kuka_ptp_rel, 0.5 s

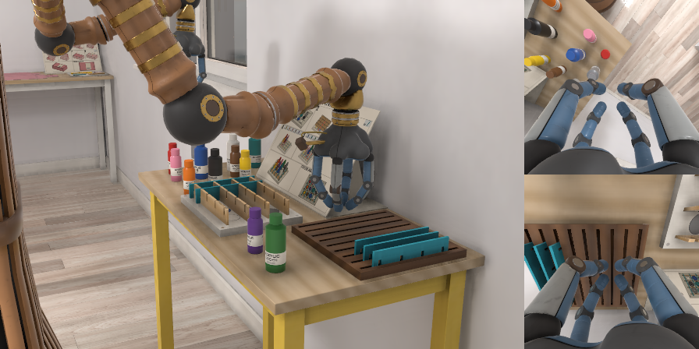R joints 25 25 -48 83 19 -100 -25, 667 -139 911, -2 0 -100, 65 76 -1, 23, tips 0 -22 179, 21 0 179, 0 21 179, -21 0 178. L joints 91 46 -77 104 48 -115 -3, 486 596 1082, -11 -2 -99, -99 6 11, 37, tips 0 28 179, 28 0 179, 0 -28 179, -28 0 179. Torso joints 583. Base. Camera 20 -1302 1351, 35 90 -27, 93 -36 0

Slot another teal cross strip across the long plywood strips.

R: PTP_REL {A1 3.79, A2 5.01, A3 2.83, A4 -9.42, A5 2.02, A6 4.81, A7 -9.33}
R: GRIP(23.5)
L: PTP_REL {A1 0.04, A2 0.01, A3 0.01, A4 -0.03, A5 0.02, A6 0.02, A7 -0.07}
